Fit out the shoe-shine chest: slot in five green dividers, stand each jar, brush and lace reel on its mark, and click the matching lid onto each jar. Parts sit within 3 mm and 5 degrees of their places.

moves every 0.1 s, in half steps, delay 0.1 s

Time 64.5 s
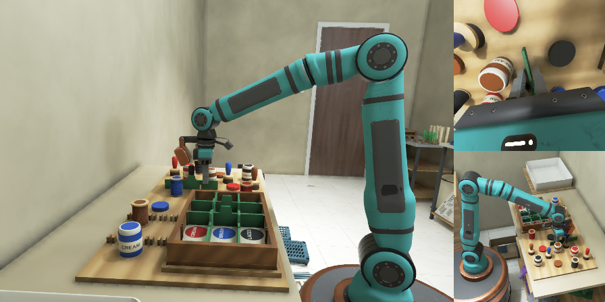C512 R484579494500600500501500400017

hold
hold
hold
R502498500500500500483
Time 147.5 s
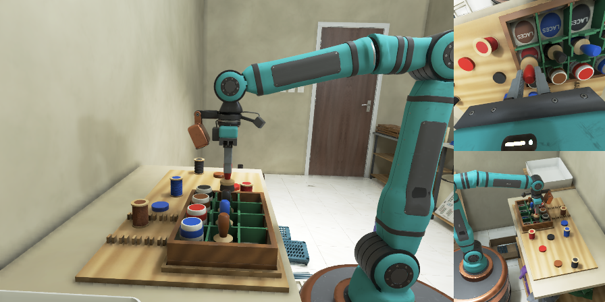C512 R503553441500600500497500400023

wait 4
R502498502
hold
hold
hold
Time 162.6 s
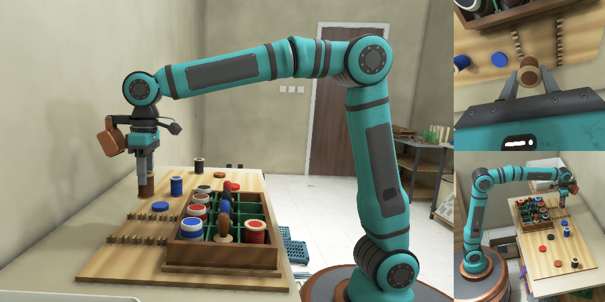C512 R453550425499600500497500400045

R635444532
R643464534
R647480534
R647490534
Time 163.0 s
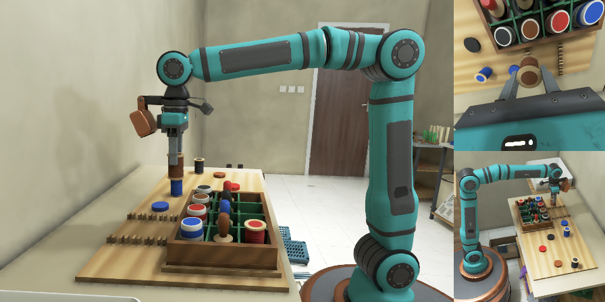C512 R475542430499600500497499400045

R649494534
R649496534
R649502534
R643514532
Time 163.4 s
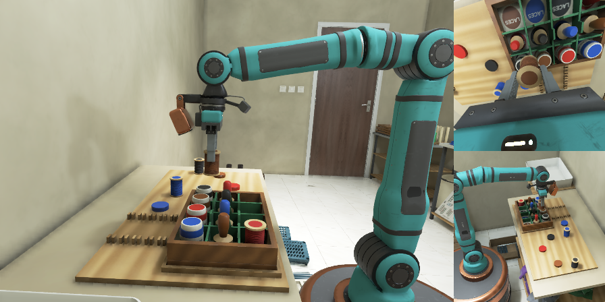C512 R498541435499600499497499400045

R625546528
R599578521
R564588514
R534576507
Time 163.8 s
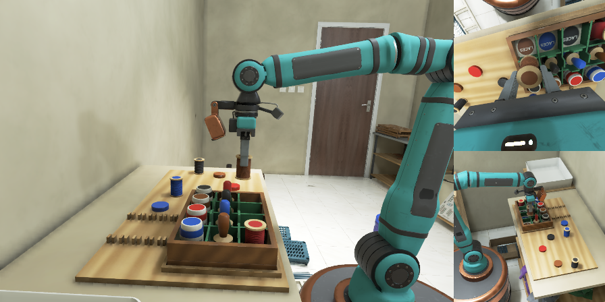C512 R516547439499600500497499400045

R514548504
hold
hold
hold
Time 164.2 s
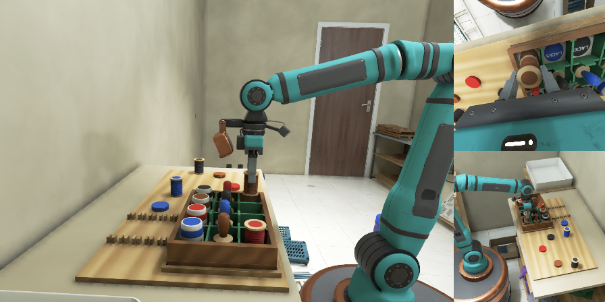C512 R520557440500600500497500400045

hold
R502508500
R502520498
R502540498
R502552498
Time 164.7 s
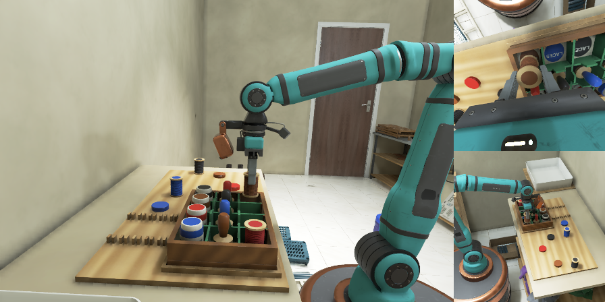C512 R520559440500600500497500400045

R502552500
R502544500
R502530500
R502518500
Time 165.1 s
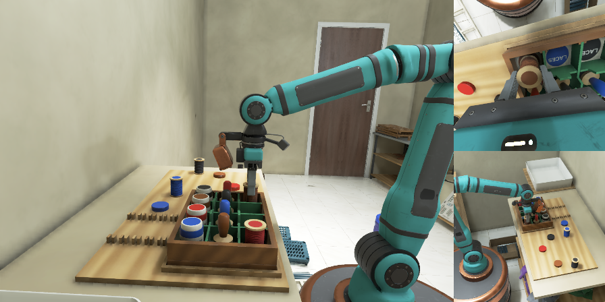C512 R520567440500600500497500400045

R500508500
hold
hold
hold
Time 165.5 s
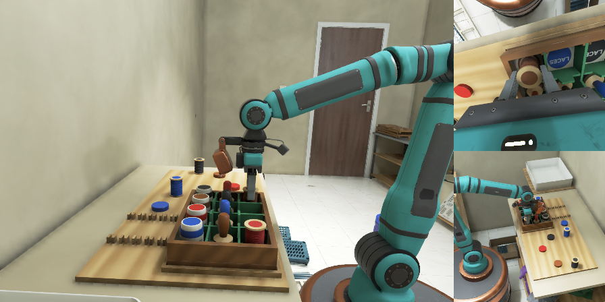C512 R520569440500600500497500400045

R502500500500500500512
hold
hold
hold
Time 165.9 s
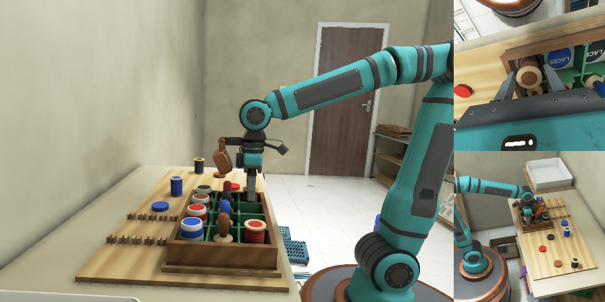C512 R520569440500600500497500400057

R502484500
R502460500
R492430506
R476404517
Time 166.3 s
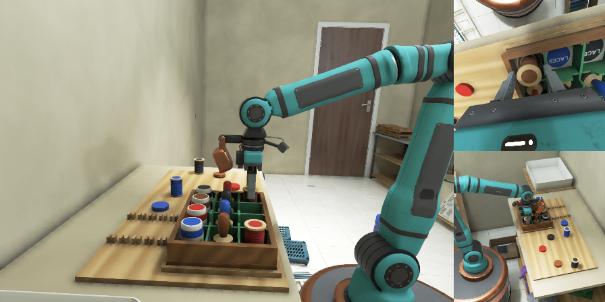C512 R520566440500600500497500400057

R451404533
R423424550
R404454563500500500504
R390478571
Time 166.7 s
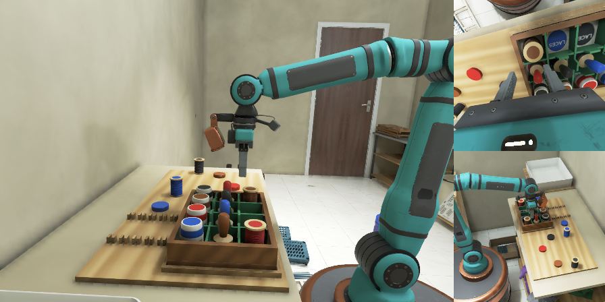C512 R510552447500600499497499400059

R384492575
R382498578502500500500
R382500577
R384502577
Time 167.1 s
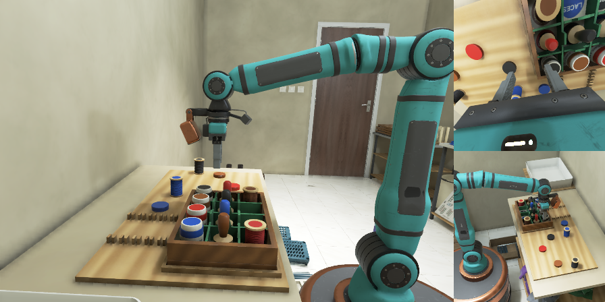C512 R493551457500600499497499400061

R384508577
R384514575
R388528573
R394546569
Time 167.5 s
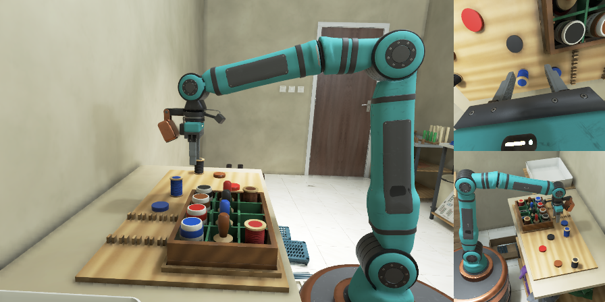C512 R472553471500600500497500400061

R416558555
R443562538
R471548519
hold
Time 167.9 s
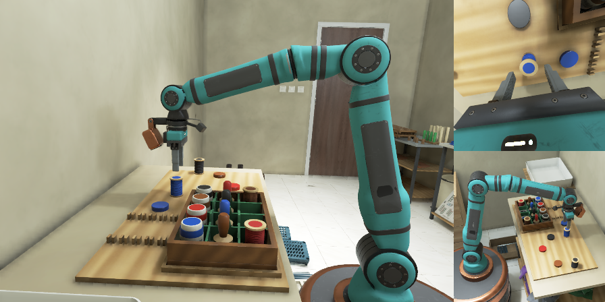C512 R460563479501600500497500400061

hold
R502500498
hold
hold
hold
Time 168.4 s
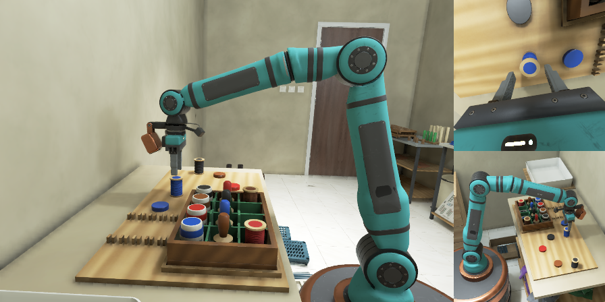C512 R460564479500600500497500400061

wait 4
R502512498
R500528498
R500544498
R500550498
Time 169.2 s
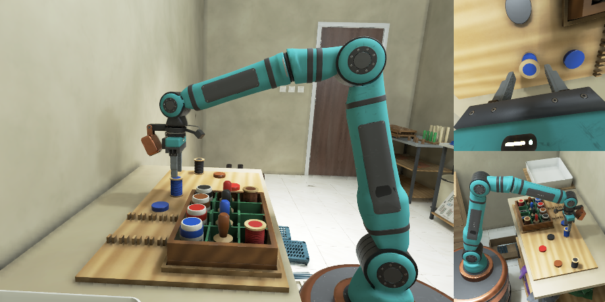C512 R460568479500600500497500400061

R502542498
R502530498
hold
hold
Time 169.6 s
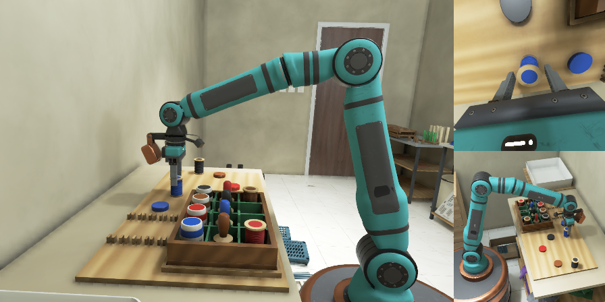C512 R460574479500600500497500400061

hold
R502498500500500500479
hold
hold
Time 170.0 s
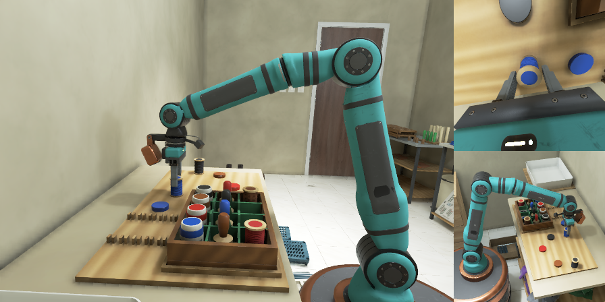C512 R460574479500600500497500400045

hold
R502498498
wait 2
R502472498
R504446496
R512408490
R521388481
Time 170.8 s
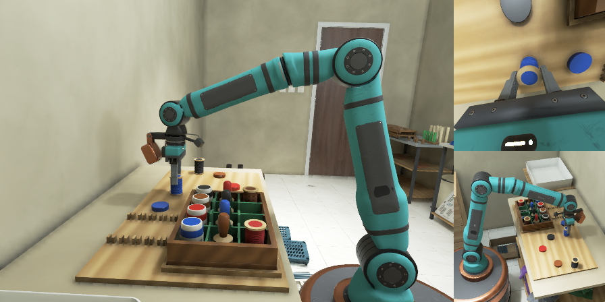C512 R460570479500600500497500400045

R535380467
R551384452
R568400436
R582416424
